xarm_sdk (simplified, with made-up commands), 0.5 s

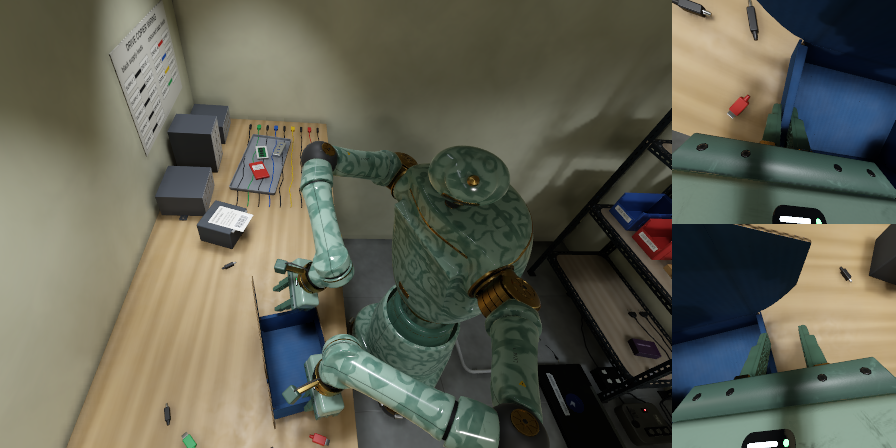R 575 -8 959, 49 -30 -82, -20 -95 22, 40. L 582 228 897, 26 -3 -96, -13 -99 0, 9. Base. Camera 696 425 1714, -34 -60 -73, -91 40 10
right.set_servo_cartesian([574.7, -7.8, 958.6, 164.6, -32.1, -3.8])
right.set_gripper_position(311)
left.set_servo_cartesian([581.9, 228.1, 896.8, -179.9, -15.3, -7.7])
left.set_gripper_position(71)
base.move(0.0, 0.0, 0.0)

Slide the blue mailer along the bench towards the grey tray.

right.set_servo_cartesian([551.9, -141.9, 978.9, 171.2, -29.7, -27.2])
right.set_gripper_position(386)
left.set_servo_cartesian([550.9, 162.3, 898.0, -179.7, -15.3, -4.0])
left.set_gripper_position(50)
